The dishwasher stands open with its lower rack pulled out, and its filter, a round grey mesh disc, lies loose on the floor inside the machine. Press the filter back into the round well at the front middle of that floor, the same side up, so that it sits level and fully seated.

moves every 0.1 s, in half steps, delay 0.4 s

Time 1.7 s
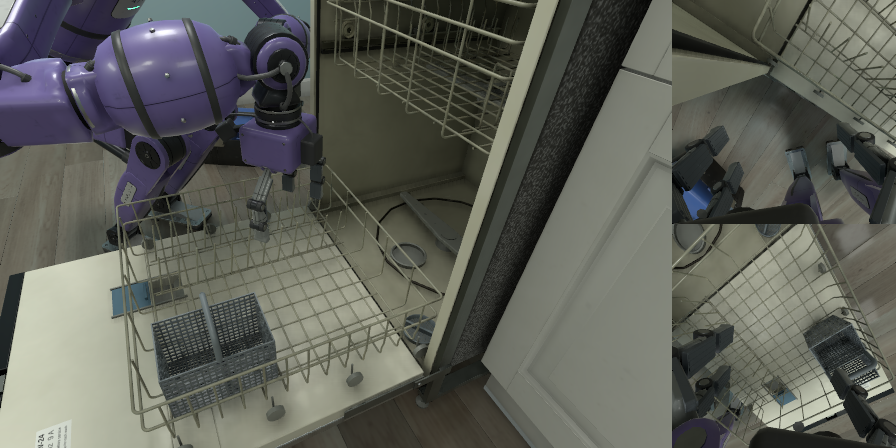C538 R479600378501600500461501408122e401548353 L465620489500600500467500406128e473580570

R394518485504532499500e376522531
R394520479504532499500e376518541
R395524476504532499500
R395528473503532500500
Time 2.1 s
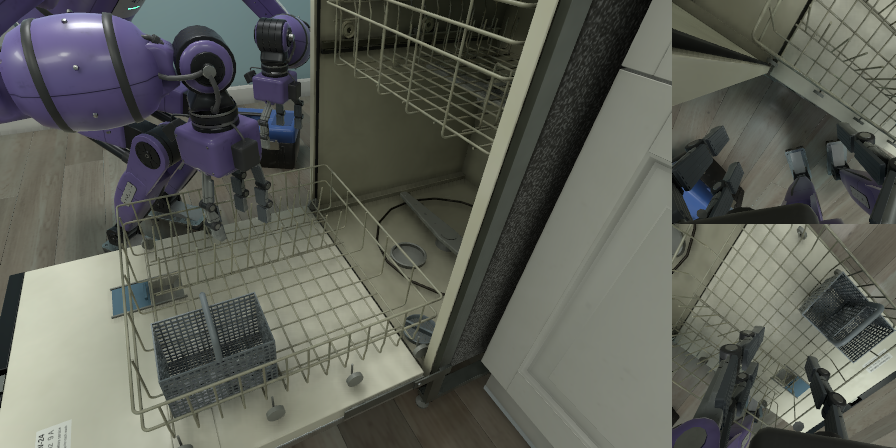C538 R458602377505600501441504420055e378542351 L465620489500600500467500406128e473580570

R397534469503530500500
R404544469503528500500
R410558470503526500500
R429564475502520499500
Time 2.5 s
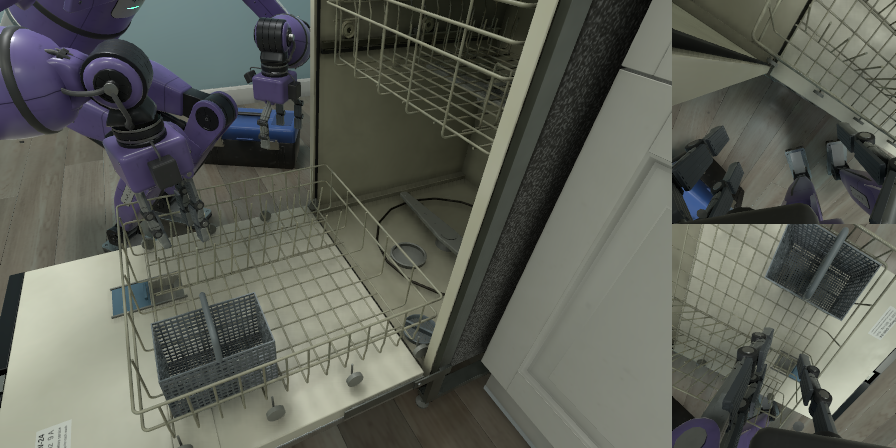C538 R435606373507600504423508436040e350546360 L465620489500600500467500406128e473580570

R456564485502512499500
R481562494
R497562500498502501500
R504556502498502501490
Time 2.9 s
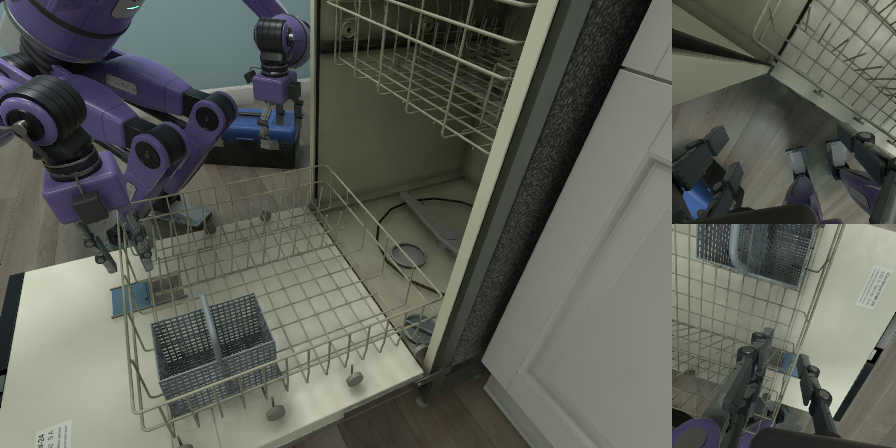C538 R415617366509599505412510454040e328549375 L465620489500600500467500406128e473580570

R505548504
R515532506
R532512516
R548500524502500499500
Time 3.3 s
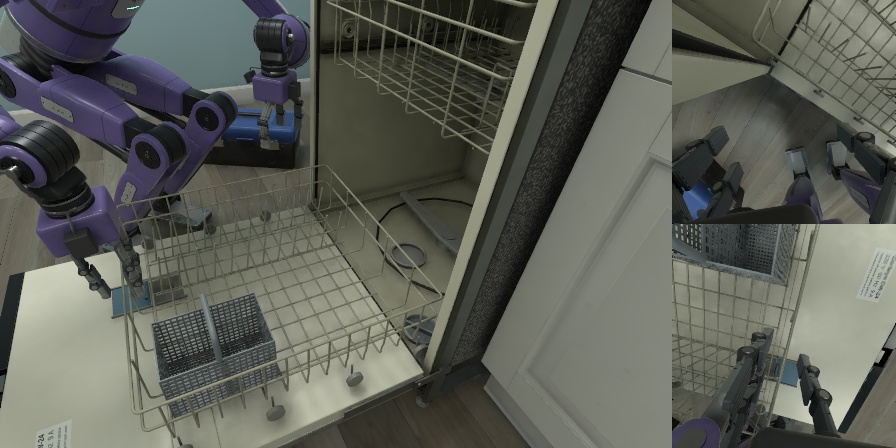C538 R412630365510599504410511457040e325553381 L465620489500600500467500406128e473580570

R559496529502498496500
R548496524
R524496512
hold
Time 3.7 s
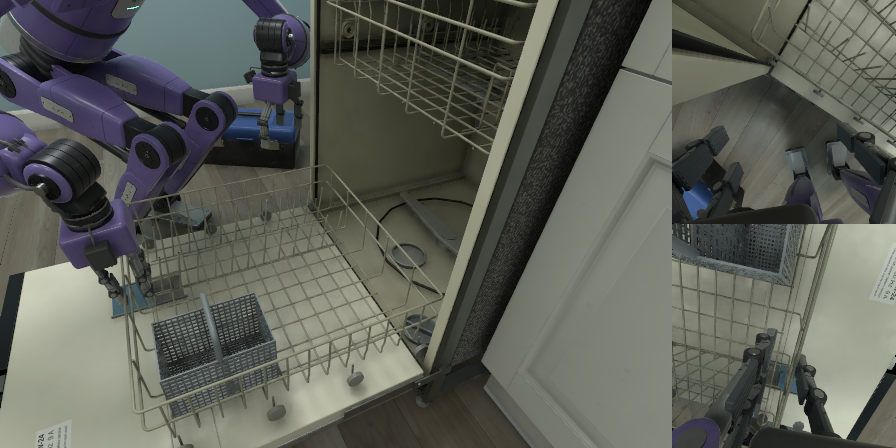C538 R416636367509600504410510457032e328558381 L465620489500600500467500406128e473580570

hold
R520498510502500496500
R543498520
R568500534504500495500
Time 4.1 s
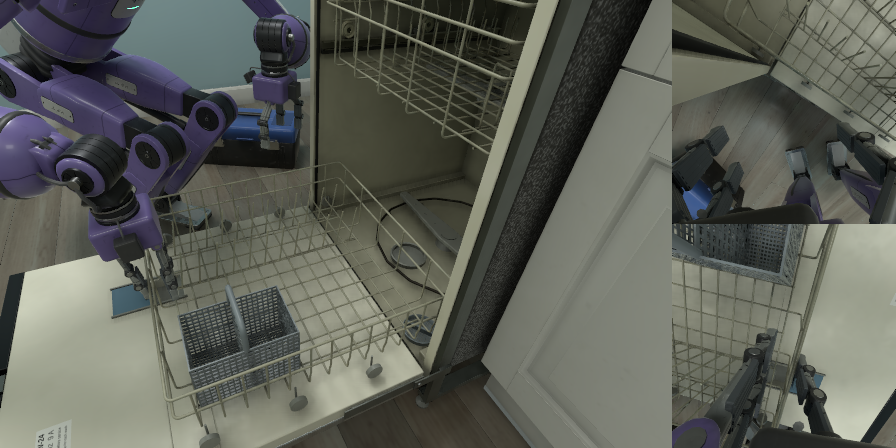C538 R424636371510599505411511457031e335562379 L465620489500600500467500406128e473580570

R582500539504500492500
R591498545504500492500
R595498547504500492500
R599498549506500491500
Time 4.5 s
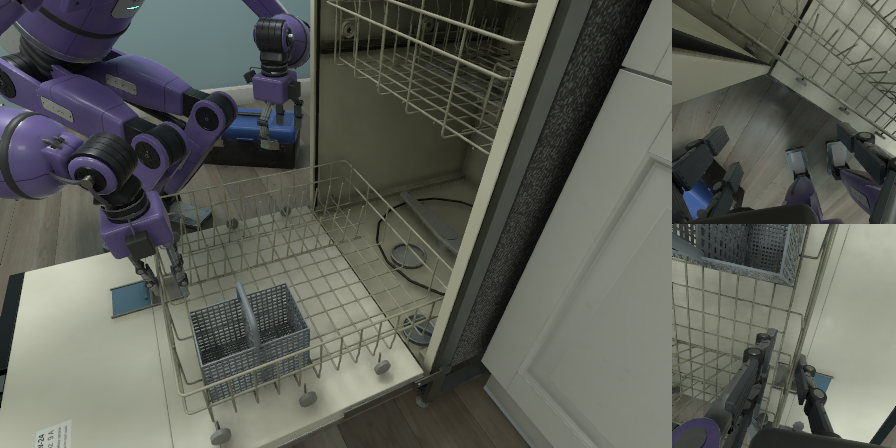C538 R430636374512599506411513457031e337564378 L465620489500600500467500406128e473580570

R596498548506500491500
R596498548503500490500
R596498548503500490500
R596498548506500491500
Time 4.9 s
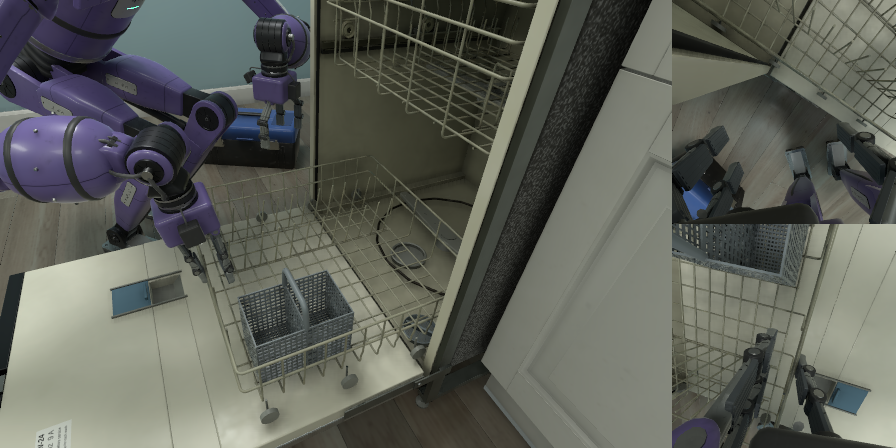C538 R449636383517598508411519458031e352573376 L465620489500600500467500406128e473580570

R596498548506500491500
R595498547506500491500
R596498545506500491500
R596496545504500492500
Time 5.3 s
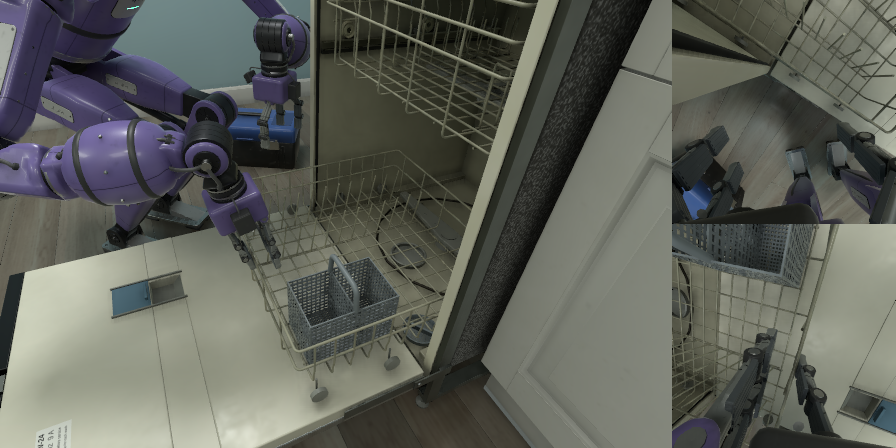C538 R469635393523597511413525458031e369582378 L465620489500600500467500406128e473580570

R598496547503500490500
R595496547504500489500
R595496547506500491500
R595496547504500492500
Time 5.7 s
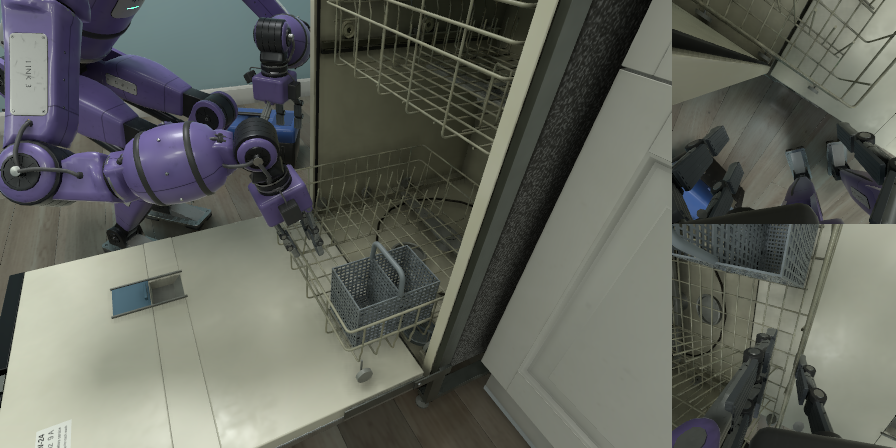C538 R490635402528595514415532459031e387588382 L465620489500600500467500406128e473580570

R592496546503500490500
R579496539504502492500
R563496531502502493500
R544496522501500494500
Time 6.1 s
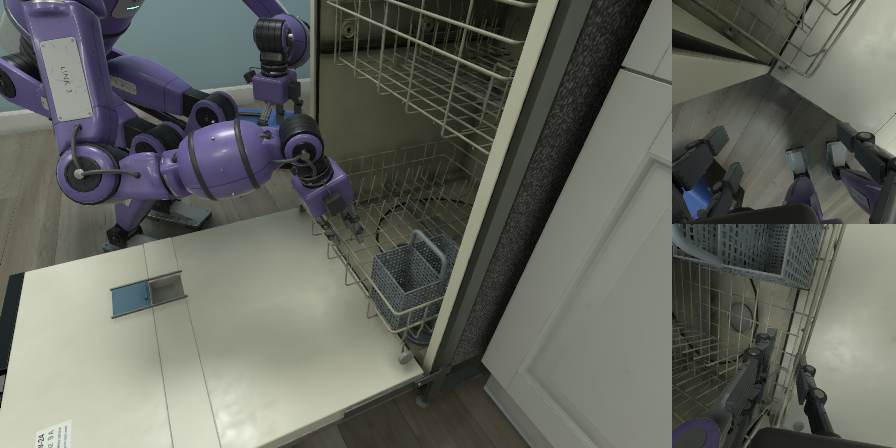C538 R510635412534592517417538460031e404592389 L465620489500600500467500406128e473580570

R528498514
R513498508502500499500
hold
hold
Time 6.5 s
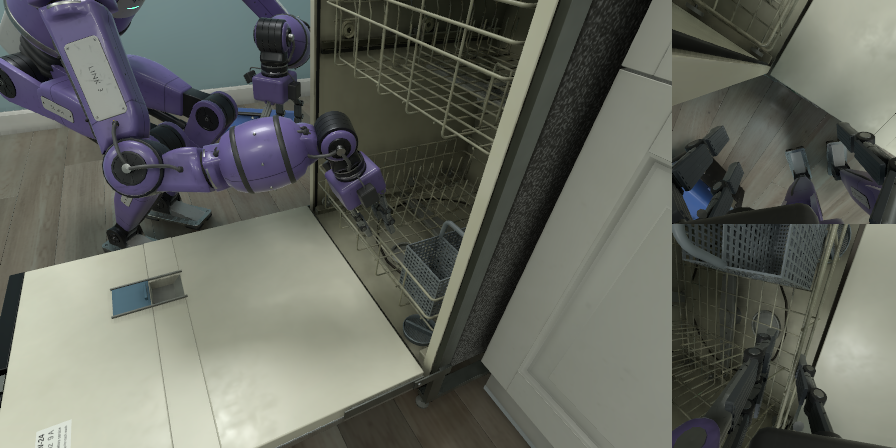C538 R526635420539590518418543461031e419592396 L465620489500600500467500406128e473580569

R496482495499500496500
R484468485498502494500
R469458458494504492500
R460464433489506488469
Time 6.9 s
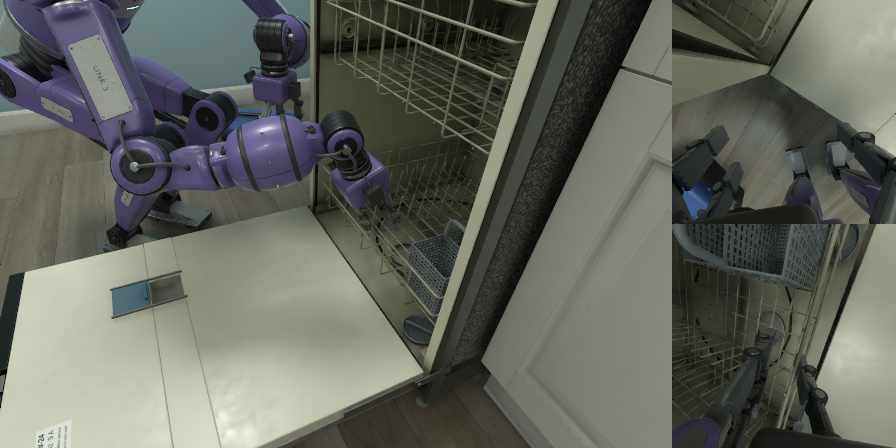C538 R528635421539590518418543461033e421591398 L465620489500600500467500406128e473580570

R463490410482510483500
R475512399479512478500
R492532396477514480500
R507546400476514478500e456506495
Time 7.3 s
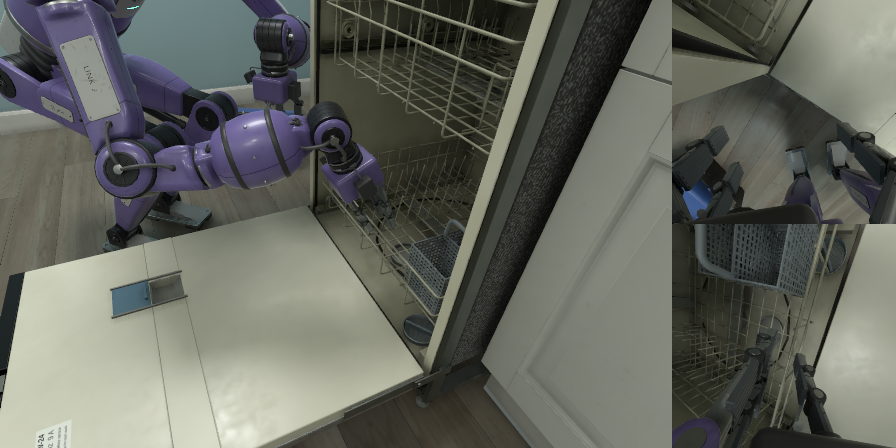C538 R524628415544589515420546461030e417592395 L465620489500600500467500406128e473580570

R520558410478514477500e473510508
R529566418479514478500
R541572427480512480500
R547576435481510482500
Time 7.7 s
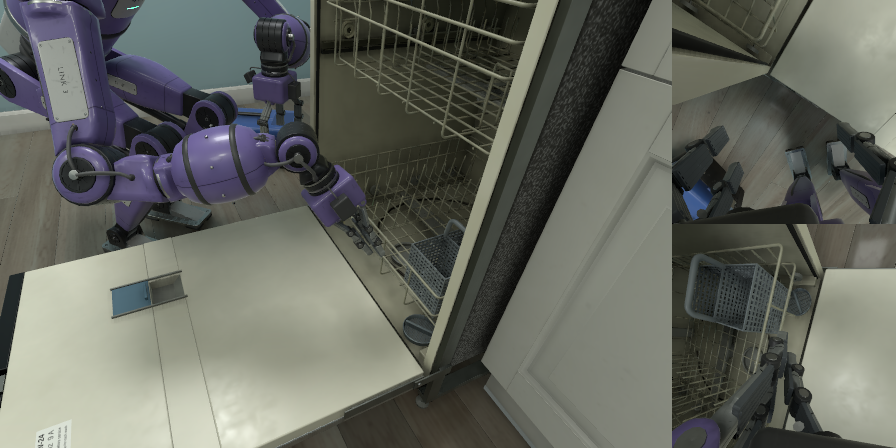C538 R520632394557582497424551461000e403592390 L465620489500600500467500406128e473580570

R548574451485508484500
R548570467489508488500
R540556480494506492500
R531542492496502495500
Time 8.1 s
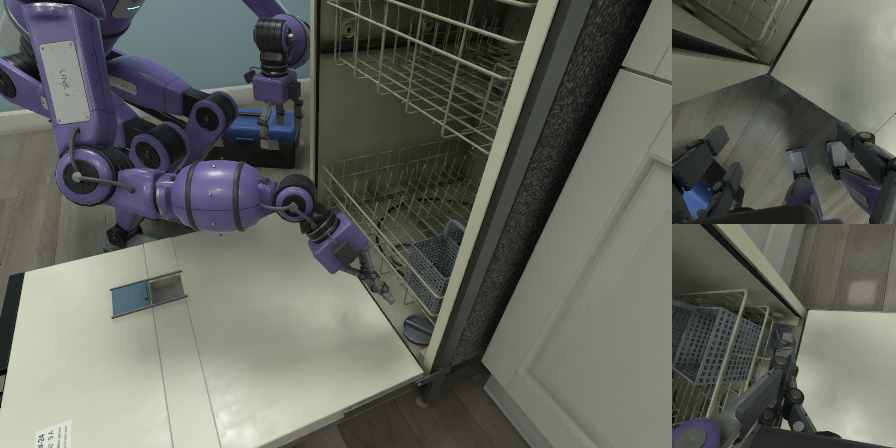C538 R528646376568571480429557459000e401594393 L465620489500600500467500406128e473580570

R515524496
hold
hold
hold
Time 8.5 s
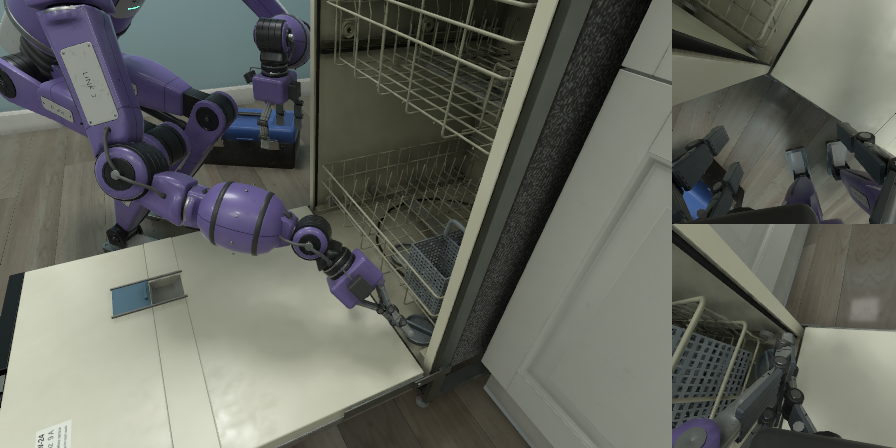C538 R538659369572563473432560458000e412596401 L465620489500600500467500406128e473580569

R500502500
hold
hold
hold
hold
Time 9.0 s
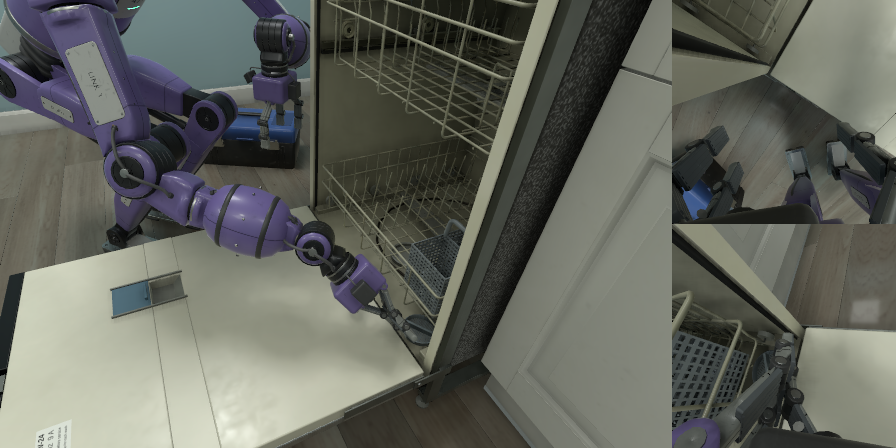C538 R539661369573563472432560458000e416596402 L465620489500600500467500406128e473580570

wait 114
Re500494487
Re500488473
Re502484466
Re502482466
R507502500498500497500e508488484
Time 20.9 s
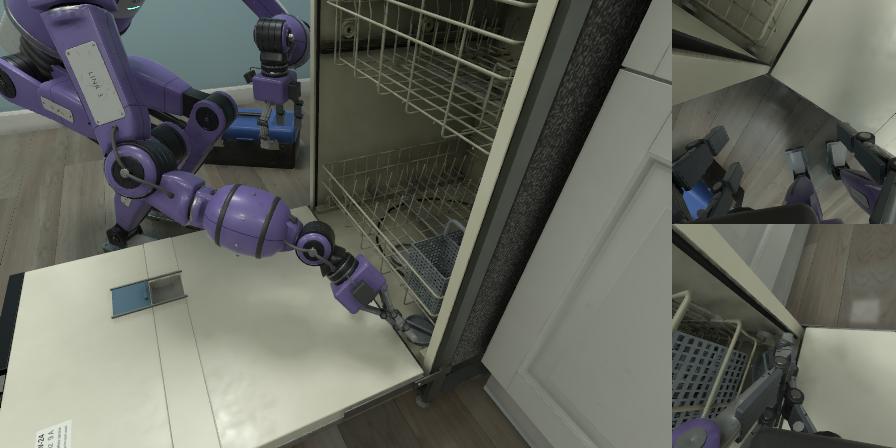C538 R539661370573563472432560458000e416596402 L465620489500600500467500406128e473580570

R523510500492500489500e521506524
R528520504491500484500e531516554
R520526507494500489500e529512548
R512520506
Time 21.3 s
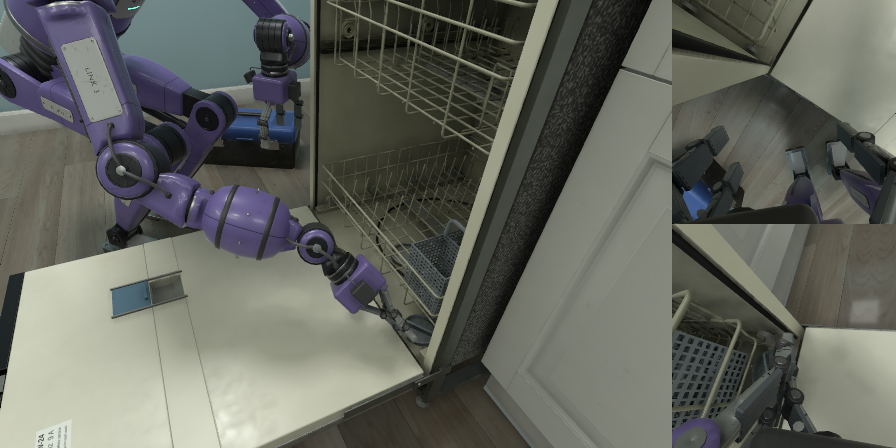C538 R539661369573562472432560458000e416593396 L465620489500600500467500406128e473580570

R505516504
R502510506
R496504511
R492502519
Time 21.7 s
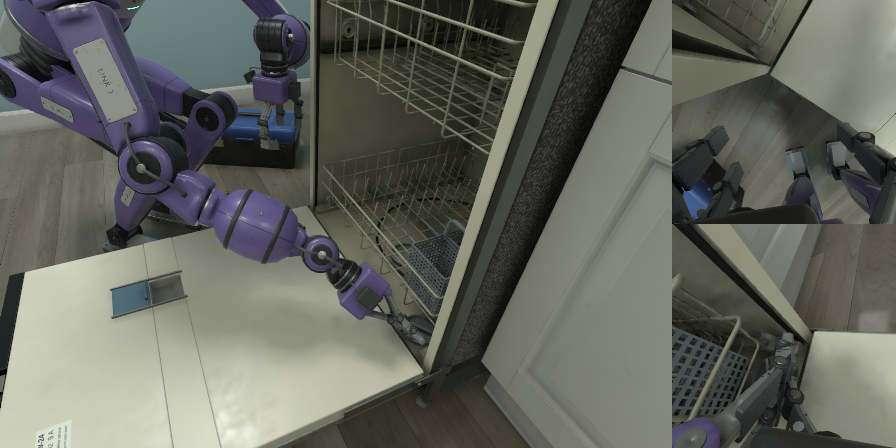C538 R544665370578555469437563455000e421594403 L465620489500600500467500406128e473580569

R486502528
R482500536
R475500546
R472500556
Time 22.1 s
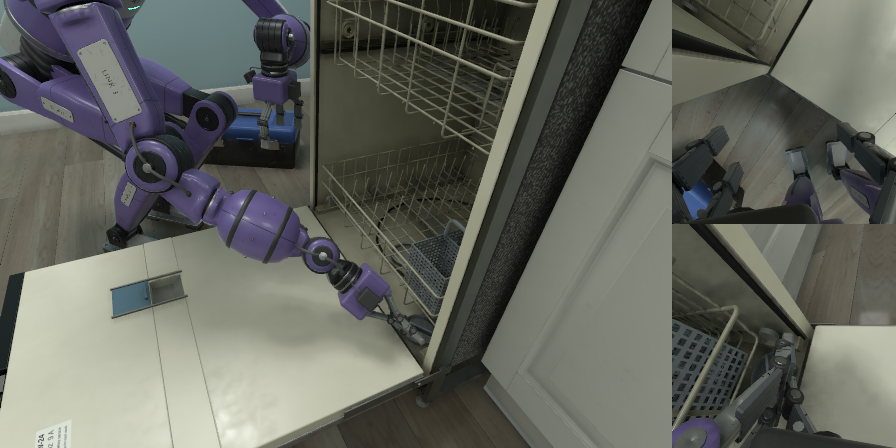C538 R544667372578555469437563455000e423595406 L465620489500600500467500406128e473580570

R469502566
R467502570e457522540
R464502572
R465502574
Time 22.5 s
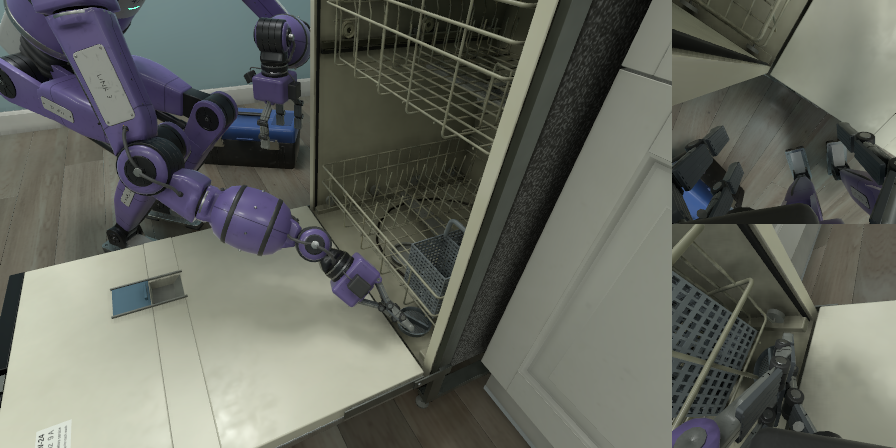C538 R540667381578555469437563455000e416599410 L465620489500600500467500406128e473580570

R465502574
R465502571
R469502566
R473502558
